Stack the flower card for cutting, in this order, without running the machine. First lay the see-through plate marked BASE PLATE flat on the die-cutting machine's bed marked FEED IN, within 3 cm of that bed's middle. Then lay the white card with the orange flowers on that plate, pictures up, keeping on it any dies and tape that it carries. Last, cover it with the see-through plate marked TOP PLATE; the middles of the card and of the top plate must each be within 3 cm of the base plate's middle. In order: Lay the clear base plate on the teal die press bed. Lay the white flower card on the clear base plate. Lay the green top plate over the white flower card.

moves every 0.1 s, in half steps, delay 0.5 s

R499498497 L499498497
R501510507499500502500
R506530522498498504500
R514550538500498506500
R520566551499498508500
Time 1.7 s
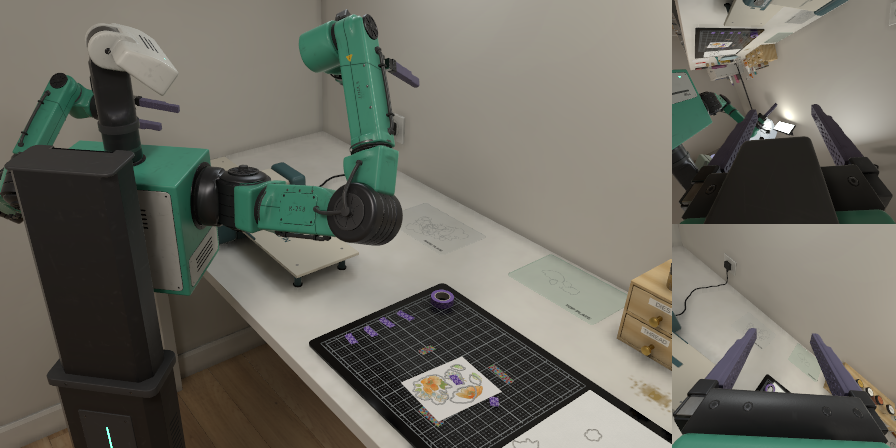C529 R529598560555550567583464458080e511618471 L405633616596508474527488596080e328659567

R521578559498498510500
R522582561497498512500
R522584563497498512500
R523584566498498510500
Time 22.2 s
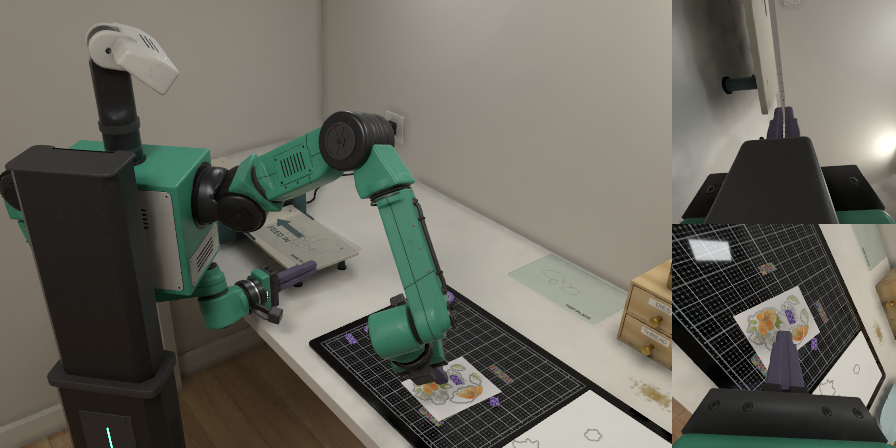C529 R546699471541579545591459488000e508594485 L489693552575501566501400501002e371691529

hold
hold
hold
hold
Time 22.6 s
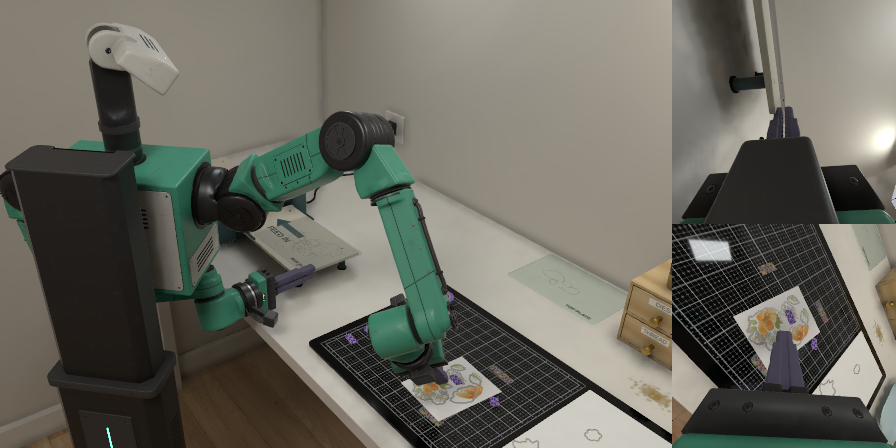C529 R546699471541579545591459488000e508594485 L488696551579500562500400500002e368692531

hold
L497500501
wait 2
L495500502
L492500503498500499514
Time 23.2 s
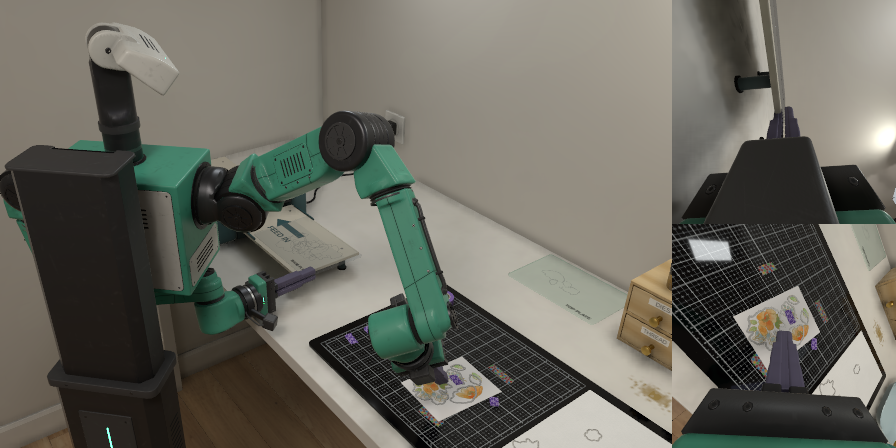C529 R546699471541579545591459488000e508594485 L488696551579500562500400500002e368692531

hold
hold
hold
hold
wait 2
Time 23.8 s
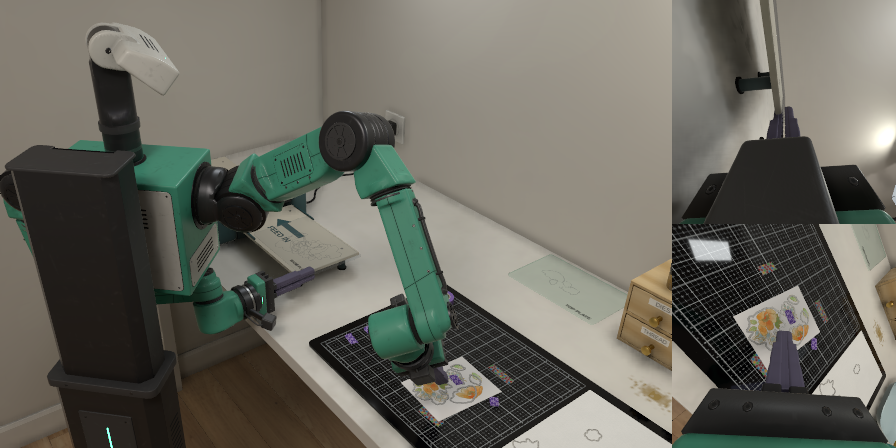C529 R546699470541579545591459488000e508594485 L487697552579500561500400500016e367692532

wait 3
R503516499 L486496488
R506532496 L472496473
R505532493 L467498465500506500500
R503522497 L466496462500512500500
R500514500 L471496466500522500500
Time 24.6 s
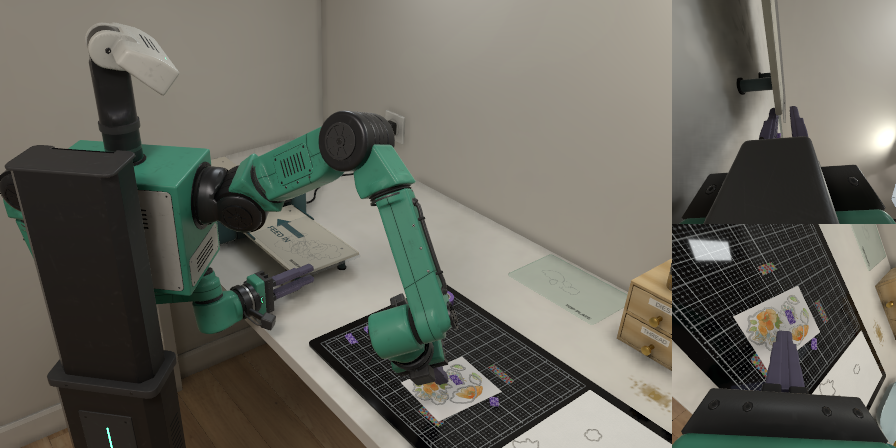C529 R546699471541579545591459488000e508594485 L487697552579500562500400501016e367692531

R497508501 L479496472500530500503
R494504508 L484496472501534498500
R492502514 L484496472501536498500
R489502521 L484496472500536500500
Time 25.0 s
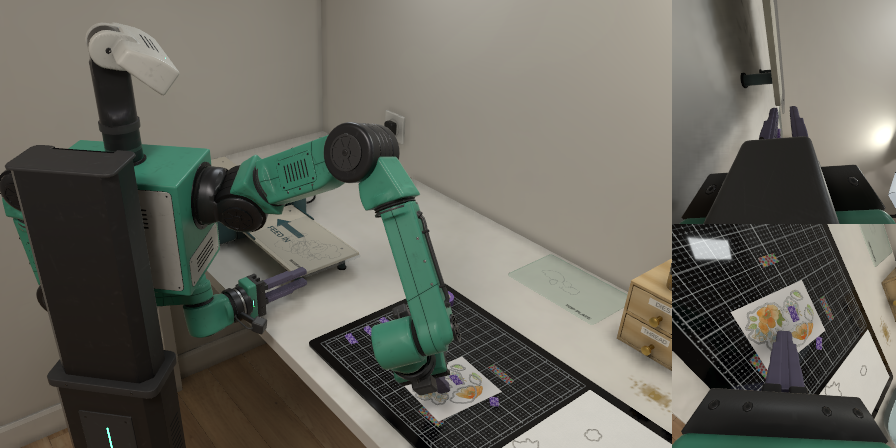C529 R547705470541579546591460488000e510599482 L482696546581501559500400501016e360692530

R489502526 L482494471500536500500
R489502528 L482494471500536500500
R488502530 L482496471500536500500
R489502526 L482496471500538500500
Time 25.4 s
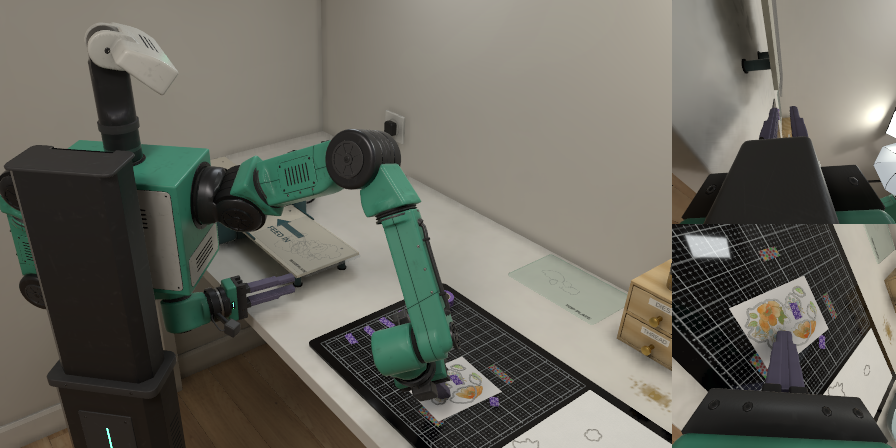C529 R547706470542579545590459488000e510600482 L477695539592501540500400501019e350689539

R489502526 L481494468501538498503
R489502526 L488498456500536500500
R489502526 L496504442500534500500
R489502521 L511512422500532500500
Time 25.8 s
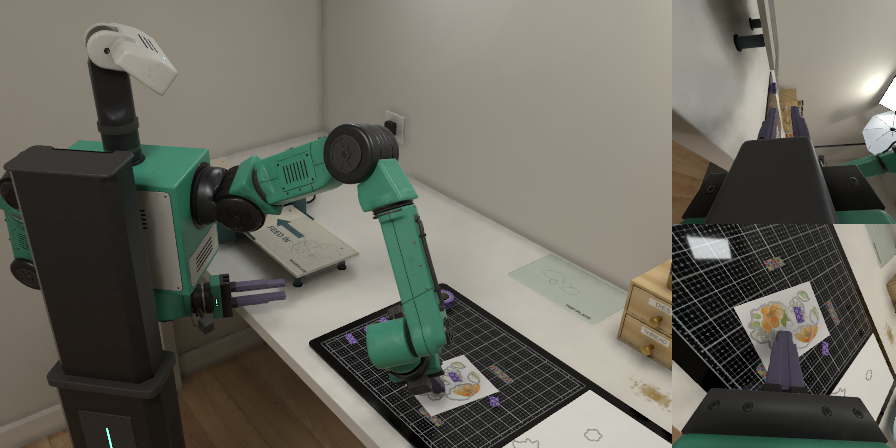C529 R545706474542579545590459488000e510597484 L473694532599501514501400501019e344683550

R492502518 L524520404500528500500
R495502511 L529522397500526500500
L529522397500524500500
L532524407500518500500
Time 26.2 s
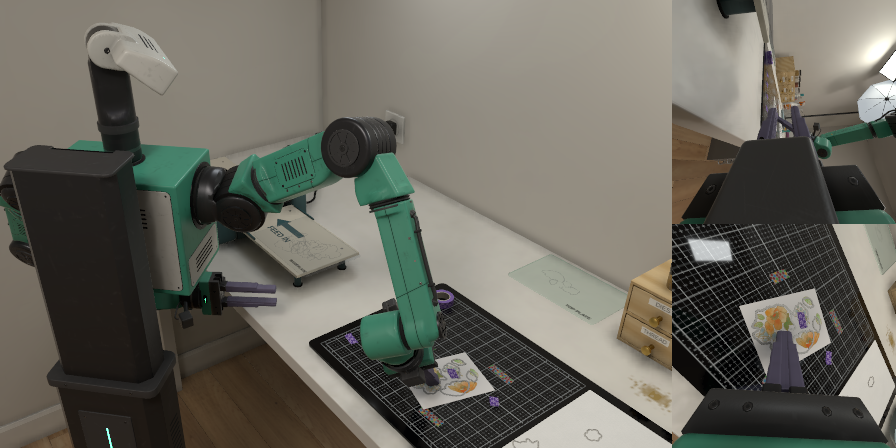C529 R543706479542579545590459488000e509595485 L470694523599501488501400500022e344678559

L536528418502512501500
L538532429
L539534438499502502500
L533530451
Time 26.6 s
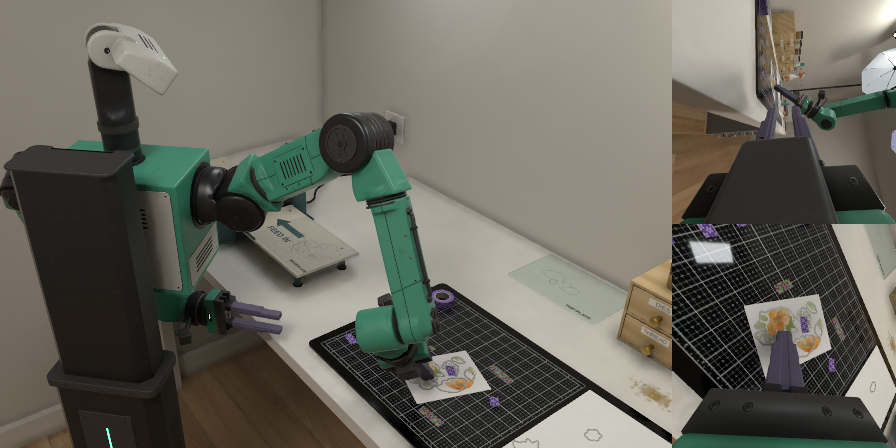C529 R542706481542579545590459488000e508594485 L475698502595500467500400500022e358683557

L526522463
L514514482
hold
hold
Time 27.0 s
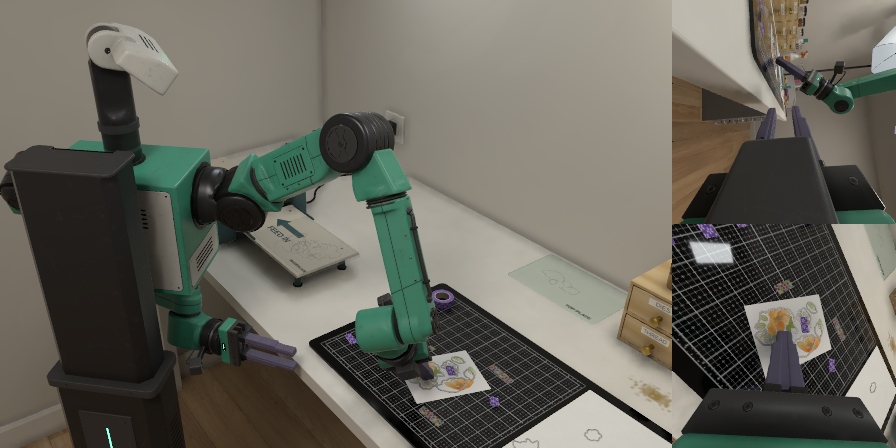C529 R542706481542579545590459488000e508594485 L485705483592500460500400500022e369688546

hold
hold
hold
hold
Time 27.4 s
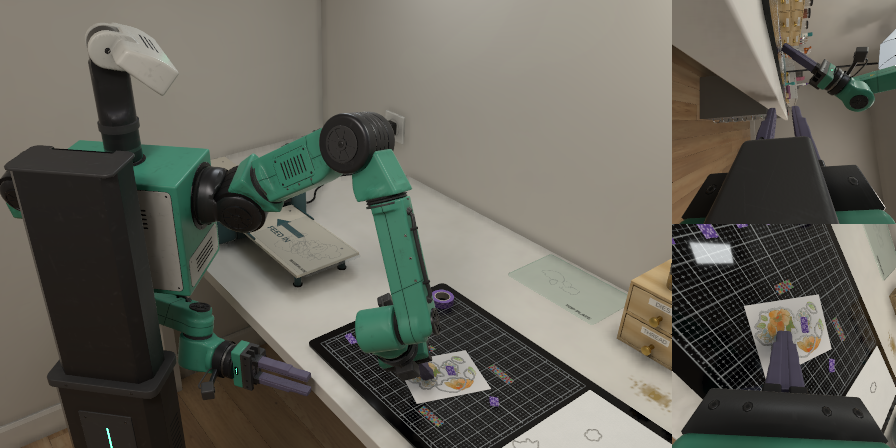C529 R542706481542579545590459488000e508594485 L488709478592500460500400500022e371690539

L501500503
hold
L499498502
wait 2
R492502503
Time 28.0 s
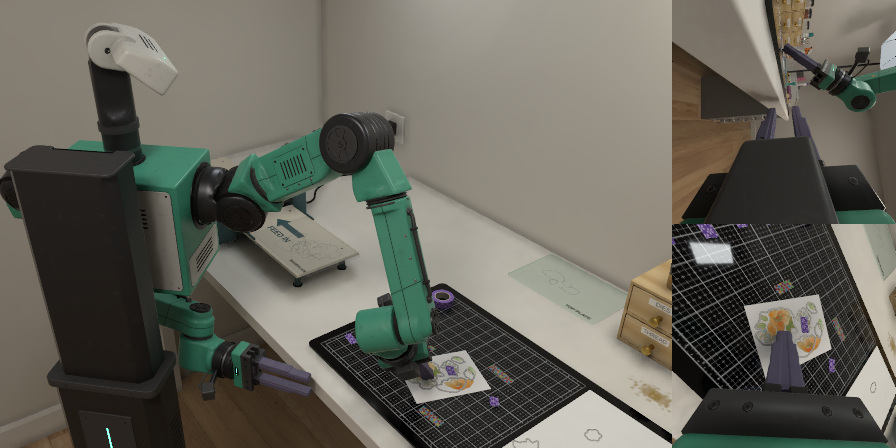C529 R542706481542579545590459488000e508594485 L488709478592501460501400500022e372690539

R486502503
R480502501
R477502499
R472502499
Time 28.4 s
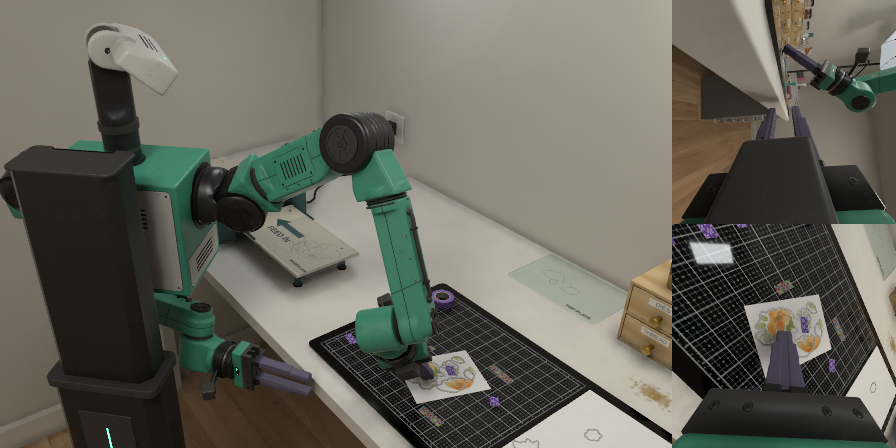C529 R542706481542579545590459488000e508594485 L488709478592501460501400500022e372690539

R472502499
R475502498
R475502498
R474502500
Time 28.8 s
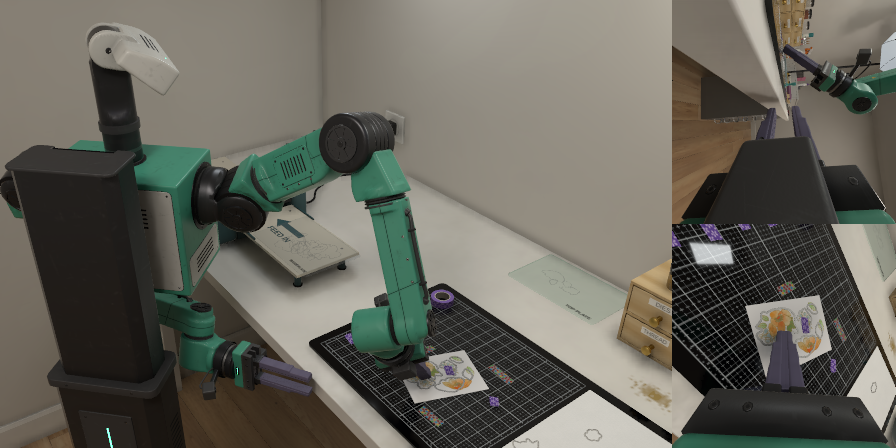C529 R539706482542579545590459488000e508594484 L489709478592501460501400500022e372690539

R474502500
R474502500e507506505
R474502500e511508511
R474502500
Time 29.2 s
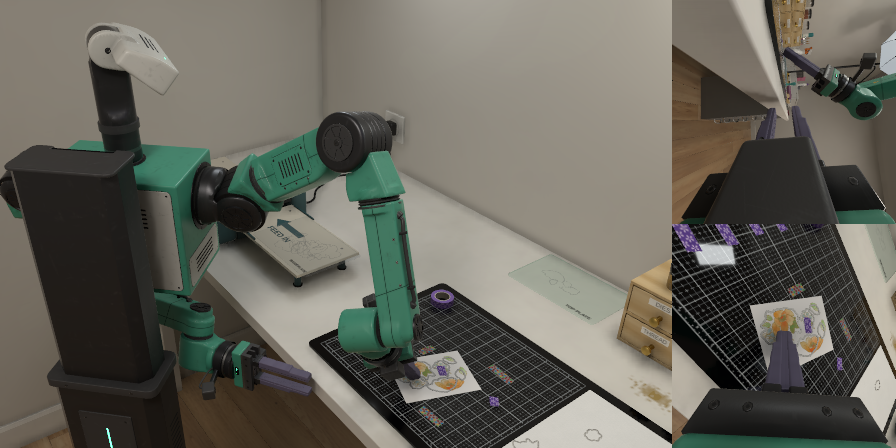C529 R534706481542579545590459488000e507594483 L488709478592501460501400500022e372690539

R474502500
R474502500
R474502500
R476502501
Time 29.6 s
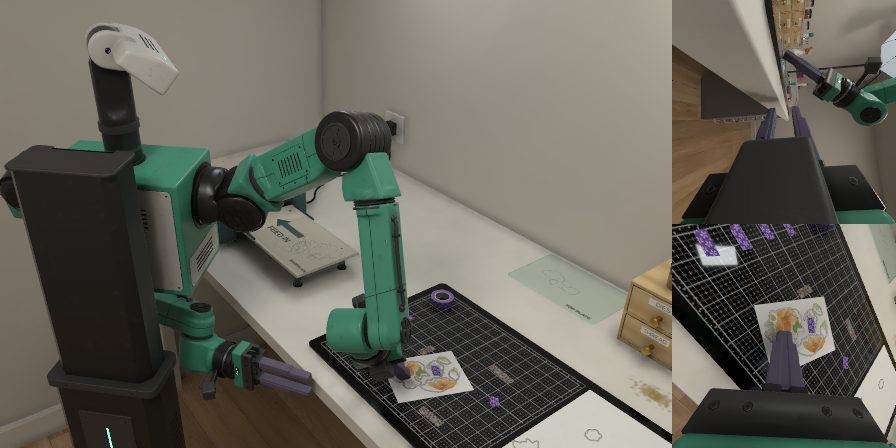C529 R530706481542579545590459488000e507594484 L488709478592501460501400500022e372690539

R476502501
R475502503
R475502503e509508504
R478502502e514512508
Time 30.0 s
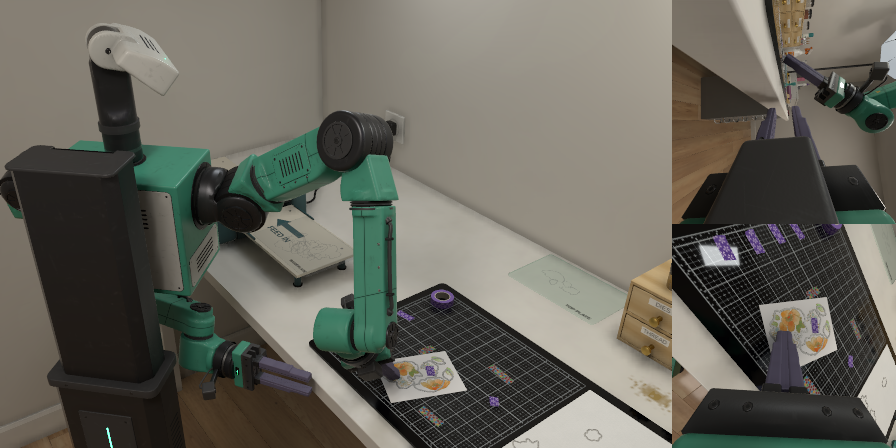C529 R525706481542579545590459488000e507594484 L488709478592501460501400500022e372690539

R482502501e511510509
R488496502
R496486500
R510476498
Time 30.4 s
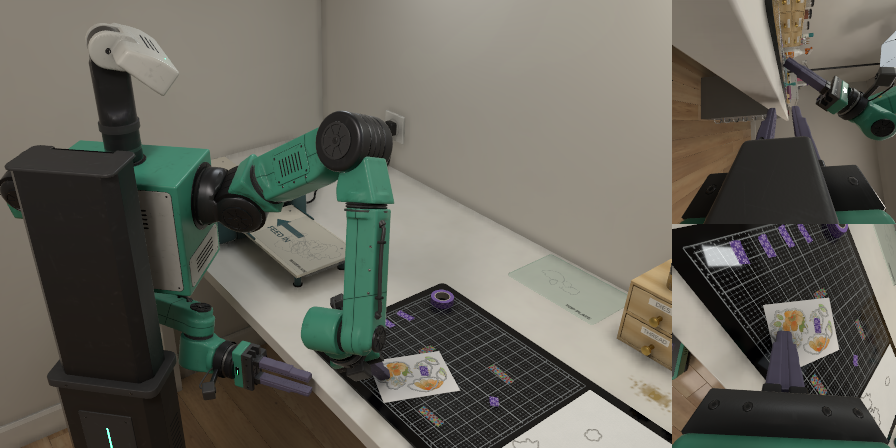C529 R520706481542579545590459488000e507595483 L488709478592500460501400500022e372690539

R523474497e502486527
R546482493e513500531
R567494491
R576498488
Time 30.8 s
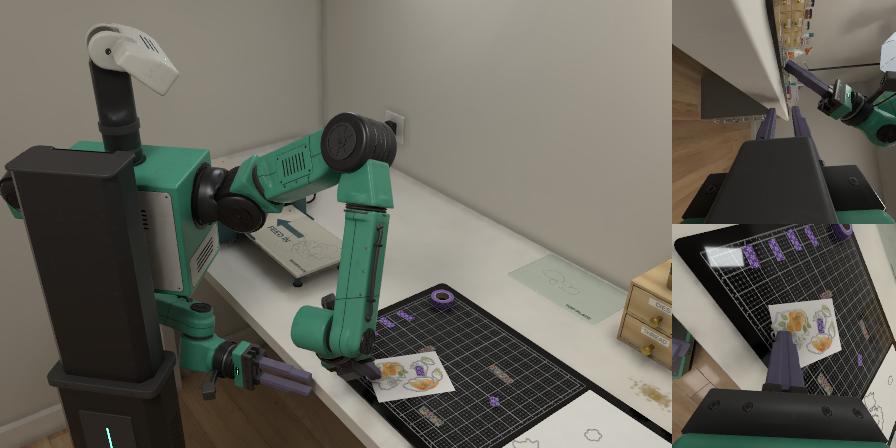C529 R518705482541579545591459488000e508595485 L489709478592501460501400500022e372690540

R579498487
R574496487
R567498489
R551504491
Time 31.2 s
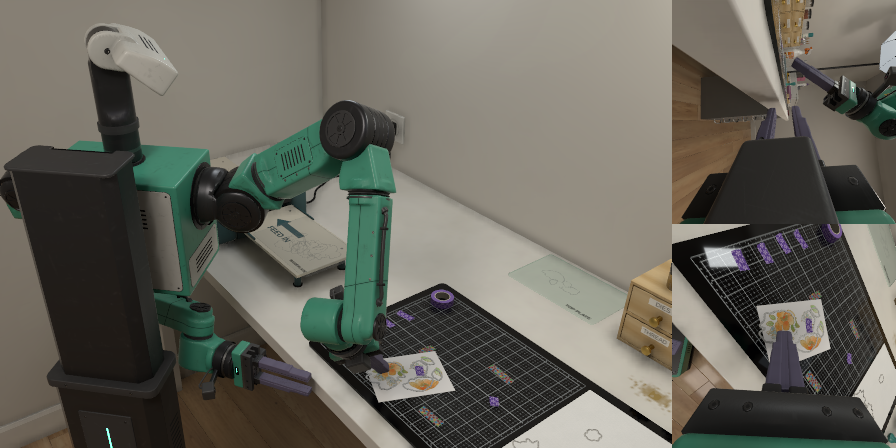C529 R527702480541579545591460488000e510594491 L488709478592501460501400500022e372690539

R533512494
R514508497
hold
hold
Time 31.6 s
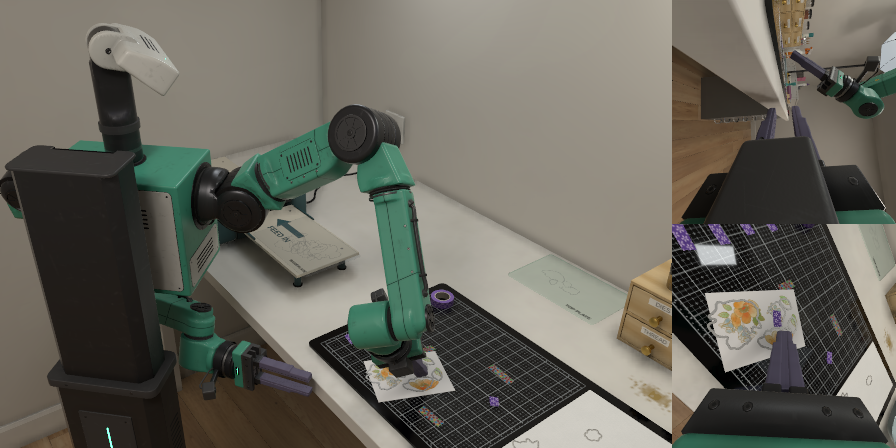C529 R544702477541579546591460488000e512596492 L488709478592501460501400500022e372690539

hold
hold
hold
hold
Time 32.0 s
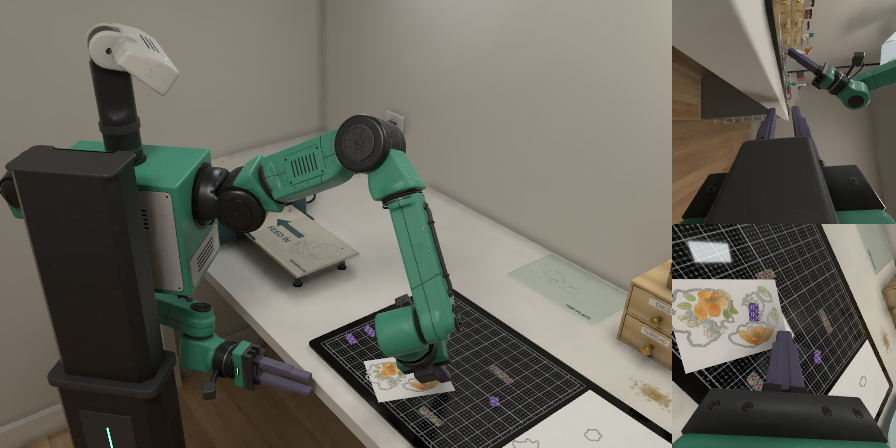C529 R549704476541579546591460488000e513599491 L489709478592501460501400500022e372690539

hold
R514498512501498503500
R531502526505498504500
R531506526505498504500
R522506520504498502500
R511506511502500501500
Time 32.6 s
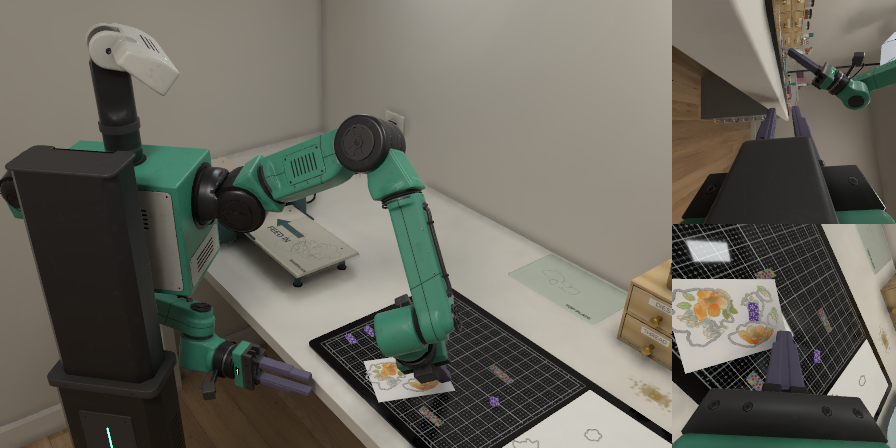C529 R548704476541579545591459488000e513598491 L489709478592501460501400500022e372690539

R503508503
R500508500500500500500
R498506499
R492504499
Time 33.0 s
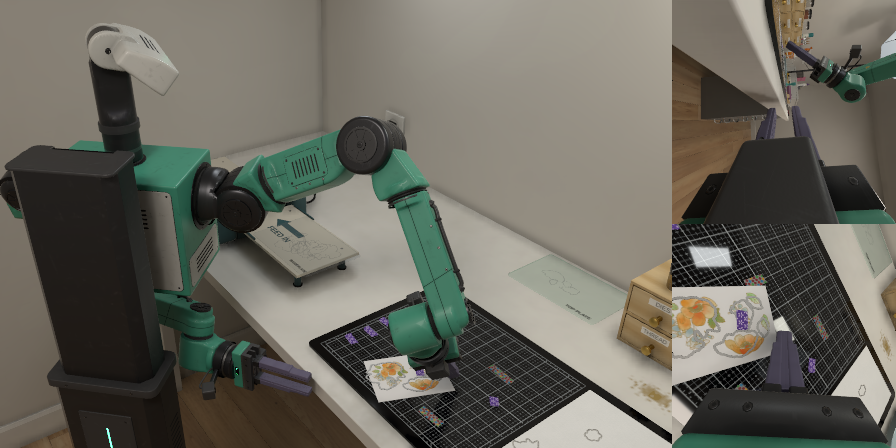C529 R554704481539579548592462489000e514600493 L489709478592501460501400500022e372690539

R487502499
R483502499
R481502499
R478502500
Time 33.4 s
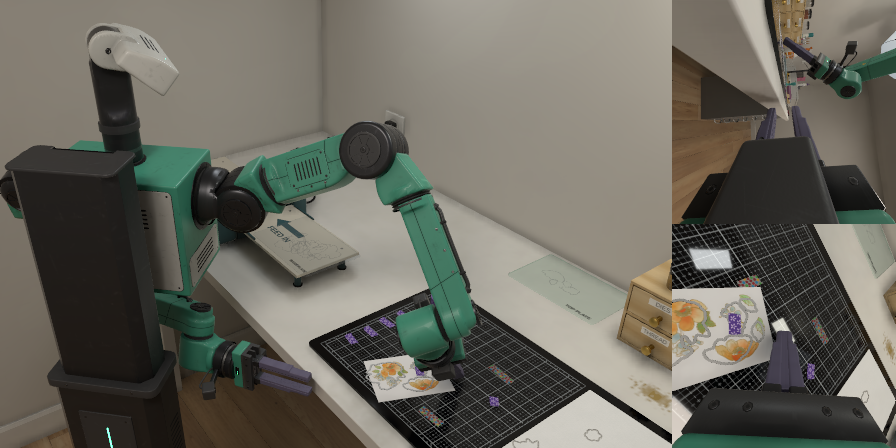C529 R555706482538579549592463488000e515602492 L488709478592501460501400500022e372690539

R478502500
R481502499
R481502499
R481502499
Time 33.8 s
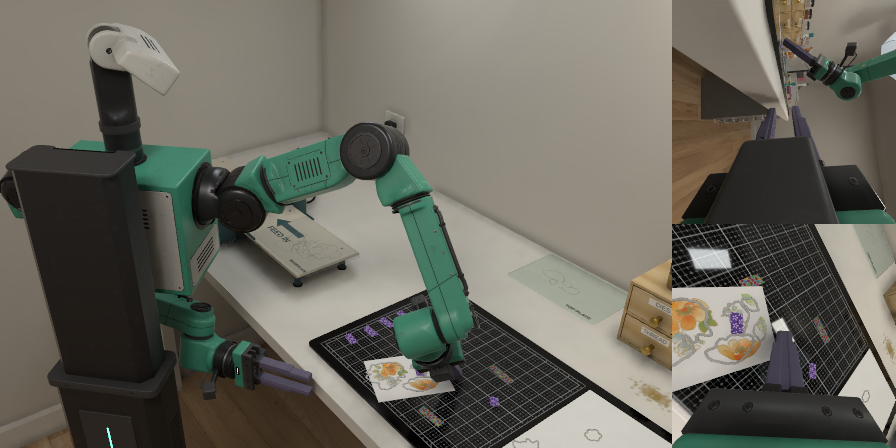C529 R554706481539578549592462488000e515601492 L489709478592501460501400500022e372690539

R481502499
R481502499
R483502499
R483502499
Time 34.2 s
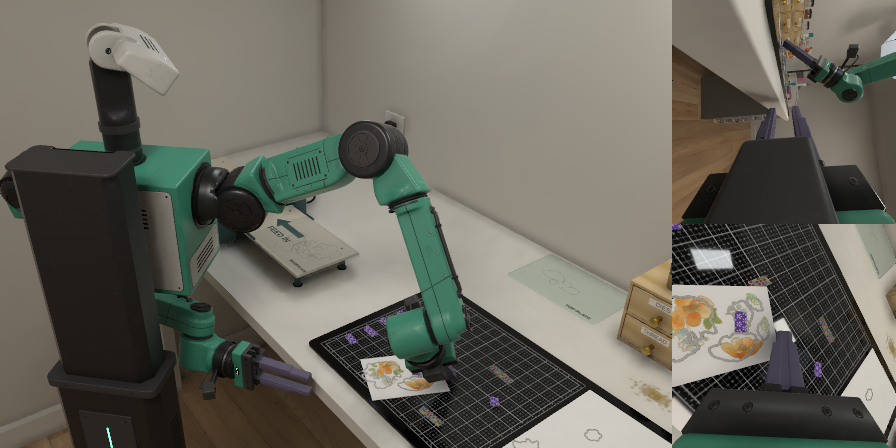C529 R551706481539578549592462488000e515601492 L488709478592501460501400500022e372690539

R483502499
R483502499
R483502499
hold
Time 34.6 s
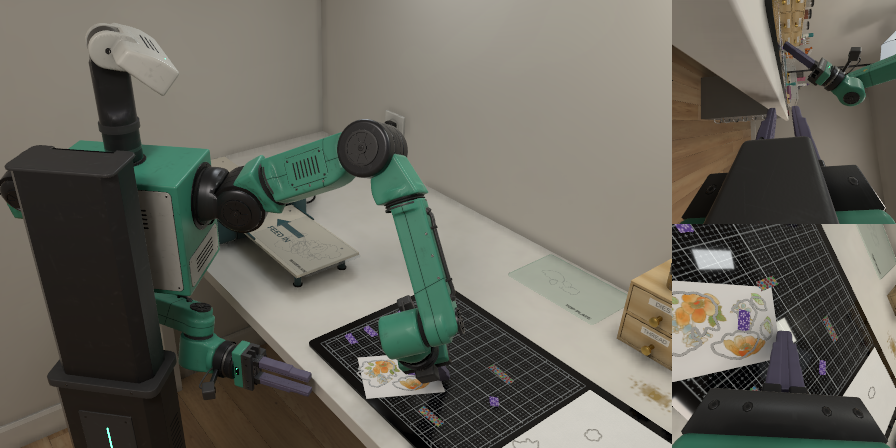C529 R548706481539578549592462488000e514600491 L488709478592500460501400500022e372690539

hold
hold
hold
hold
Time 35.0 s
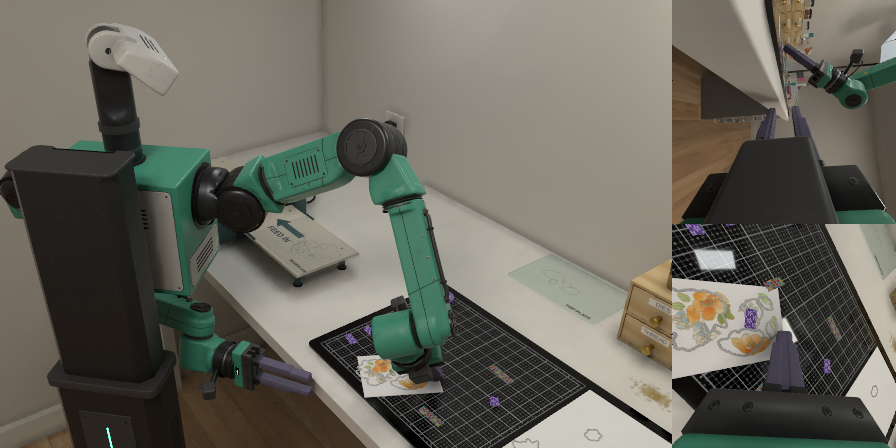C529 R545706480539578549592462488000e514600491 L488709478592501460501400500022e372690539

R497494501
R495486502
R489480506
R476478510
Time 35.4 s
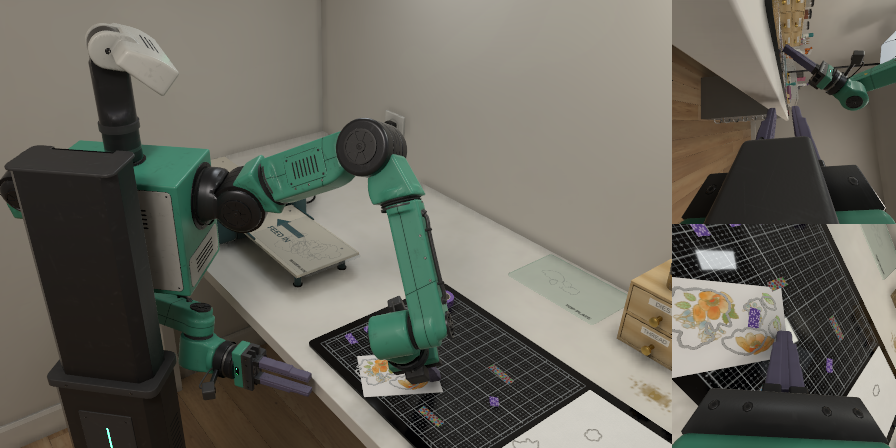C529 R545706480539578549592462488000e514600491 L488709478592501460501400500022e372690539

R459484516497500497500
R445494523
R442498526497502497500e484480496
R445500523
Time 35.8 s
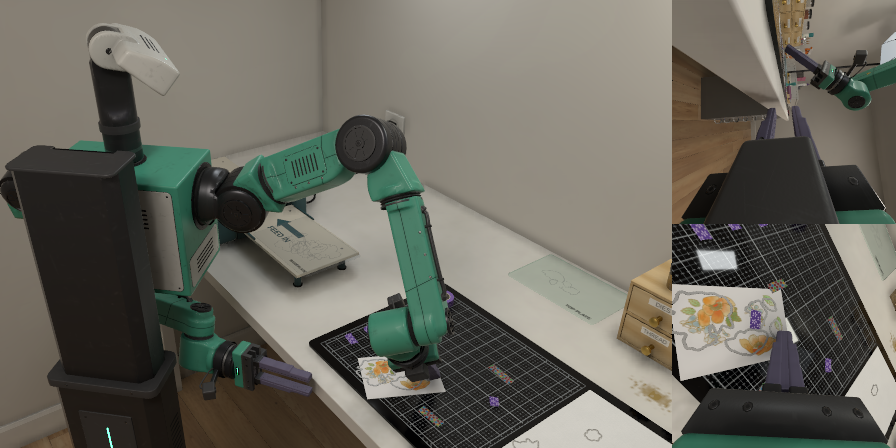C529 R544704481538579548592463488000e513598492 L489709478592501460501400500022e372690539

R456502518498500499500
R467506512498500499500
R482506506
hold
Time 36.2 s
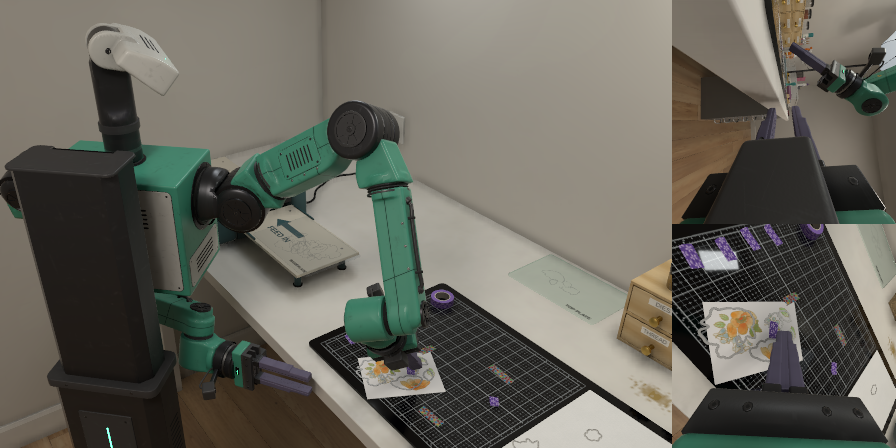C529 R533702485541579546591460488000e510593493 L488709478592500460501400500022e372690539

hold
hold
R499506502
R500514500500498500500
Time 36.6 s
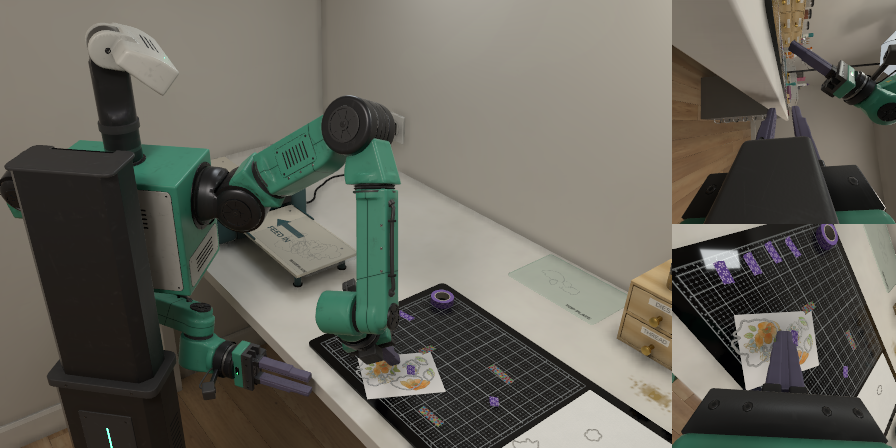C529 R526704488542579545591459488000e509592492 L488709478592501460501400500022e372690539

R500514500
R500508500
R494504500
R487500499
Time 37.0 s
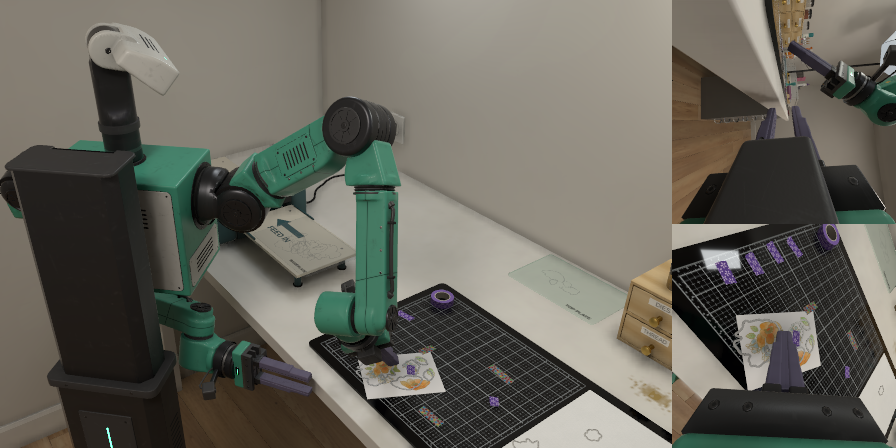C529 R527705488541579545591459488000e509592492 L488709478592501460501400500022e372690539

R478500500
R476502501
R476502501
R476502501
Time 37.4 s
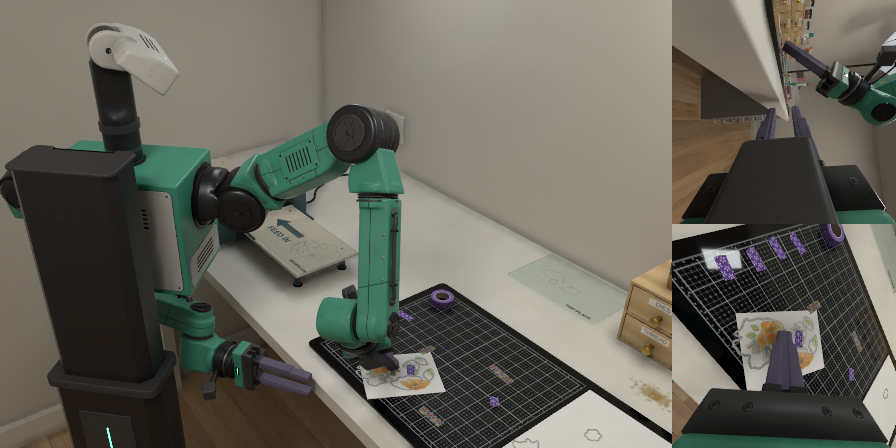C529 R526706488541579546591459489000e510594491 L489709478592501460501400500022e372690539

R476500501
R476502501
R476502501
R477502499
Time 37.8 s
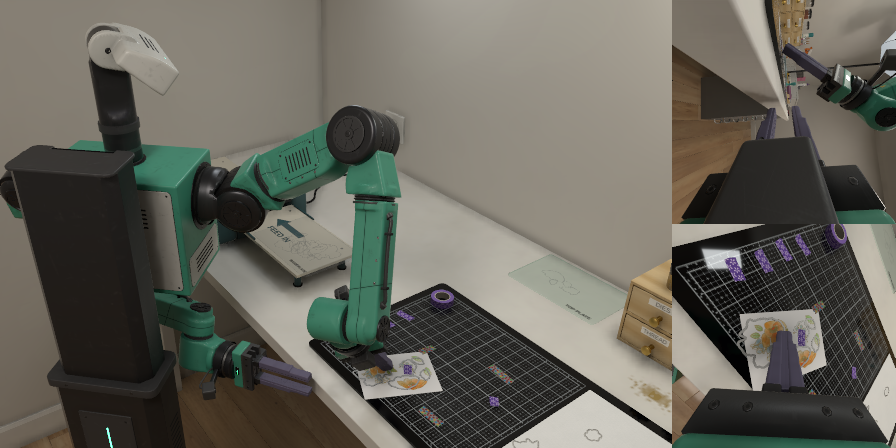C529 R523706488541579546591459489000e511595490 L488709478592501460501400500022e372690539

R480500501
R482502501
hold
hold
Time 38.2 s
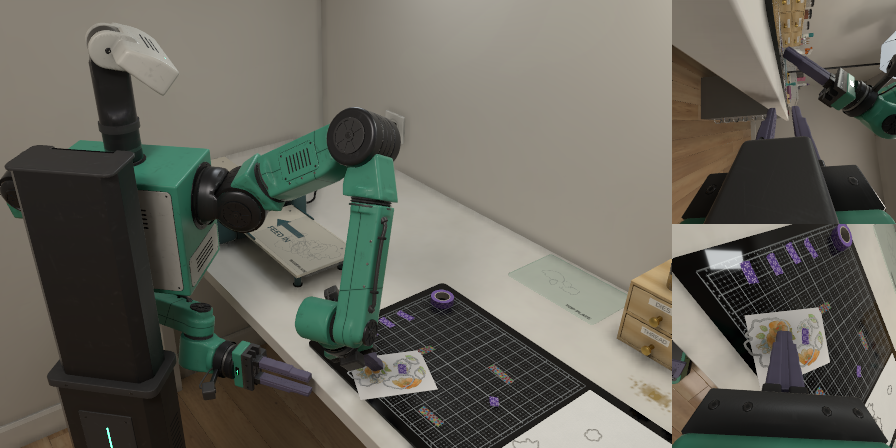C529 R518706487541579546590459489000e511596489 L488709478592501460501400500022e372690539

hold
R492500503
R485500505
R482500508
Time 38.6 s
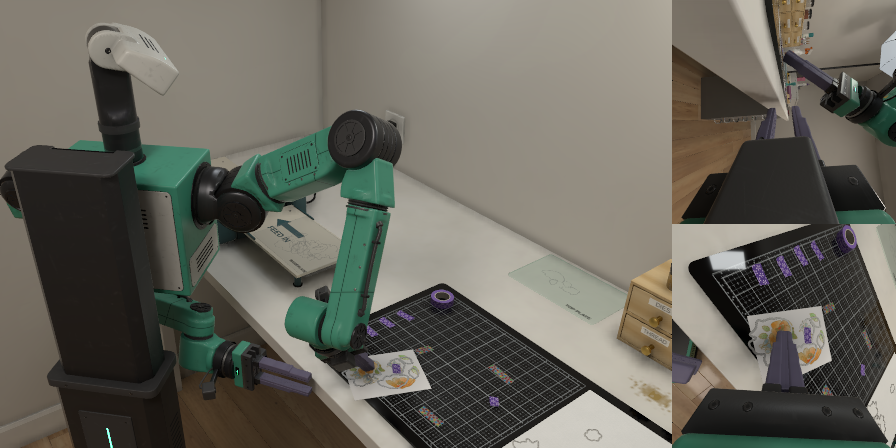C529 R515706487541579546590459489000e511597489 L488709478592501460501400500022e372690539

R479500509
R478502511e508512506
R478502511e513516510
R478502511e512516507
R481502509e510516506
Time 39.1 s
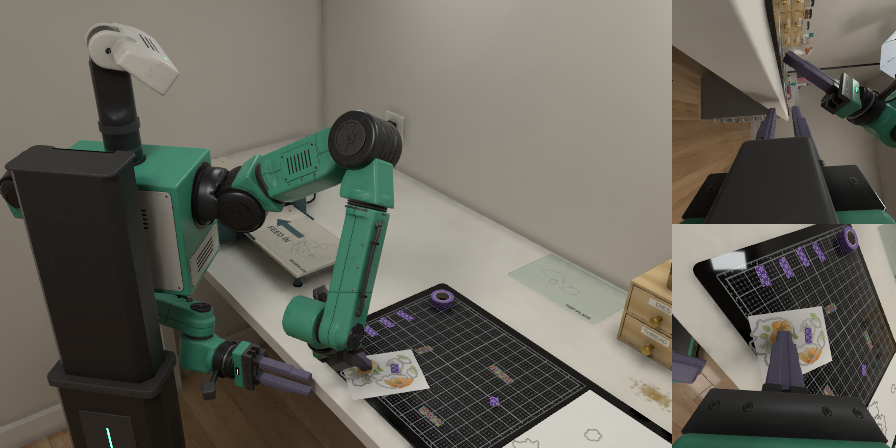C529 R513706488541579545591459489000e511597488 L489709478592501460501400500022e372690539

R478502511e512516507
R478502511e512518507
R481502509e510516506
R482500508e508514506
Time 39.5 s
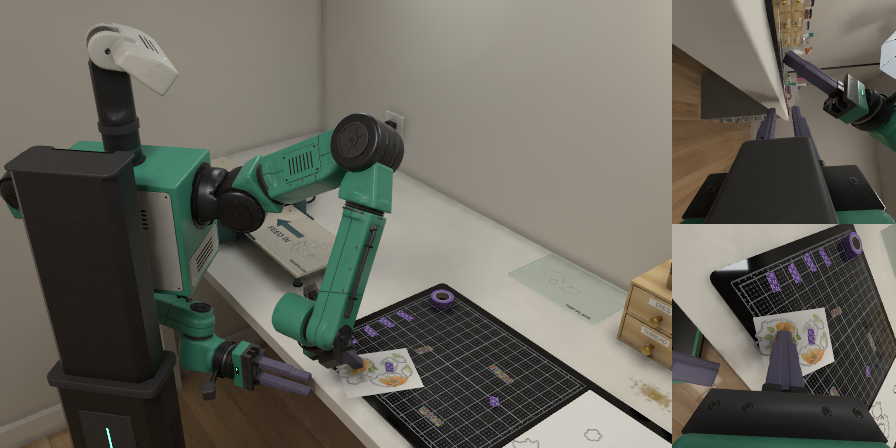C529 R509706489541579545590459489000e513599490 L488709478592501460501400500022e372690539

R490494504e505506509
R497486503e503496514
R512480498e499486523
R527478492e497480529
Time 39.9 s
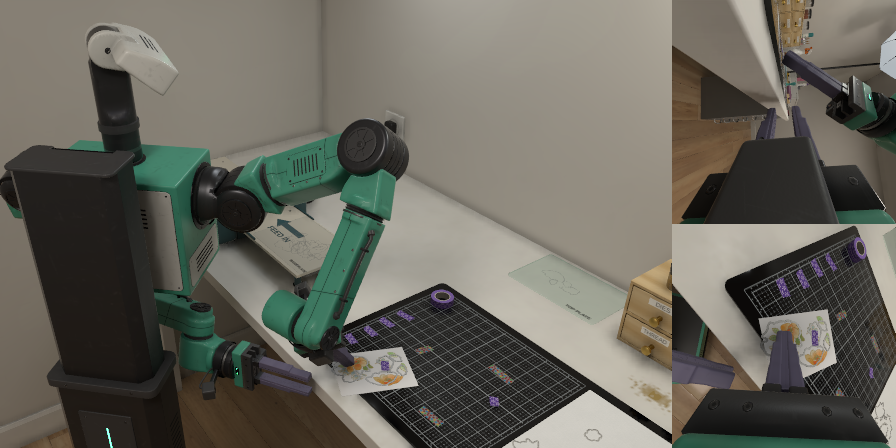C529 R505706491541579545591459489000e515603491 L489709478592501460501400500022e372690539

R547486487e495478524
R563494483
R569498481
R564498481
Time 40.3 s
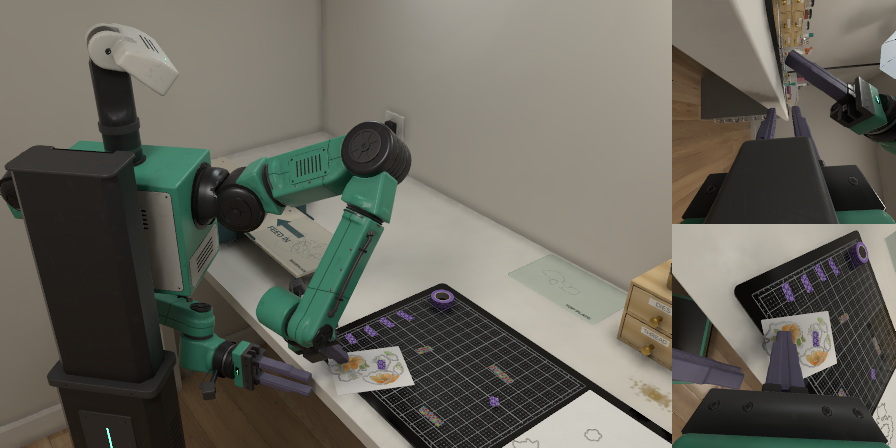C529 R504705492541579545591460489000e516602494 L488709478592500460501400500022e372690539

R550502484
R534506490
R517506496
hold
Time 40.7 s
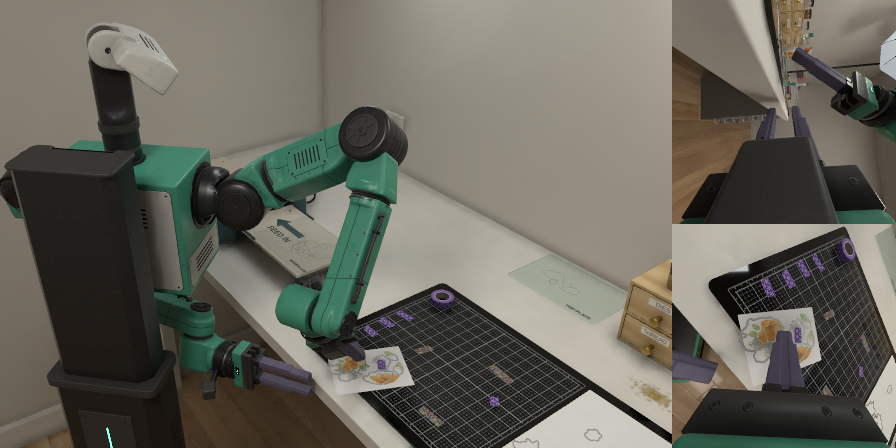C529 R515702488541579546591460489000e514598498 L489709478592501460501400500022e372690539

R498498499
hold
R498500499
R499508502
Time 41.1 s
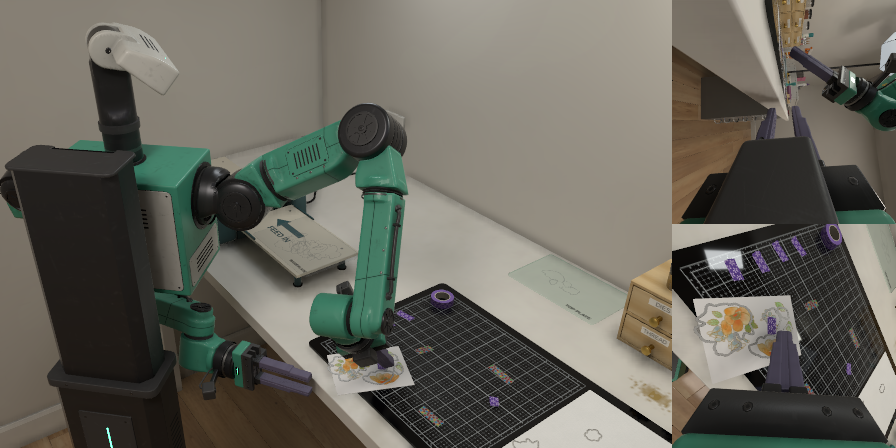C529 R526704486541579546591460489000e515598499 L489709478592501460501400500022e372690539

R498514504
R498514504
R497508501
R492504499
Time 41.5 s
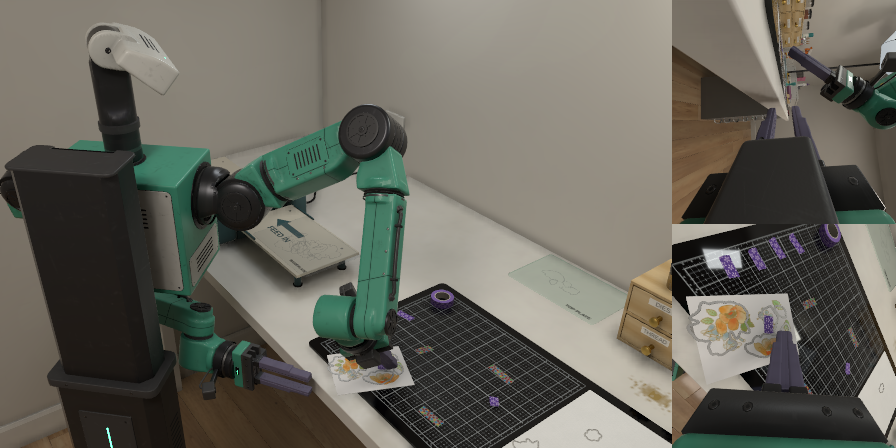C529 R526704485541579546591460489000e515598499 L488709478592501460501400500022e372690539

R486500498
R477500497
R476502496
R476502496
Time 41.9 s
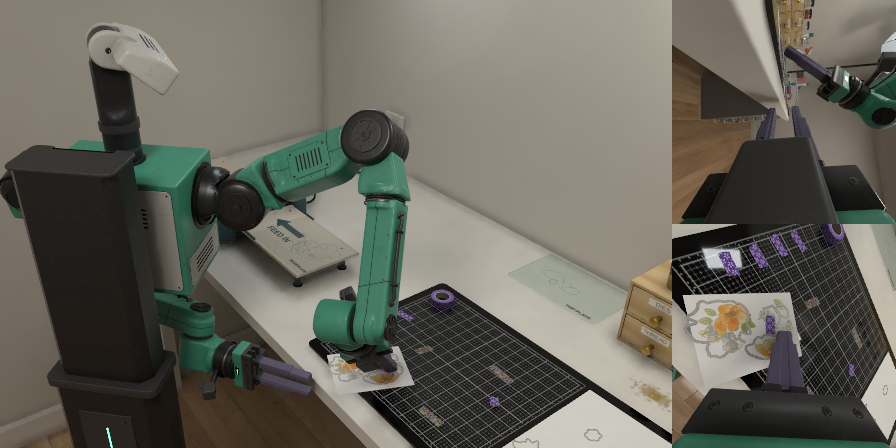C529 R526706486541579546591459489000e516600497 L489709478592501460501400500022e372690539

R475502498
R475502498
R473502497
R473502497
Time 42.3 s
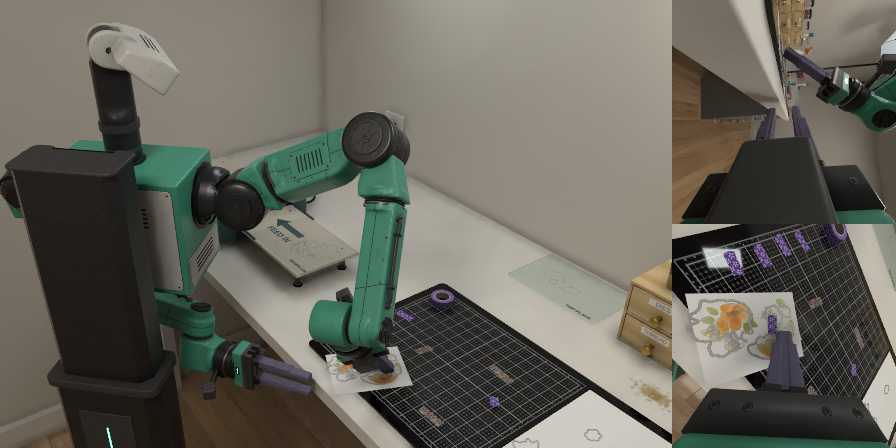C529 R523706485541579546591459489000e516602497 L488709478592501460501400500022e372690539

R475502498
R475502498e509520504
R473500497e510524506
R473502497e509524504
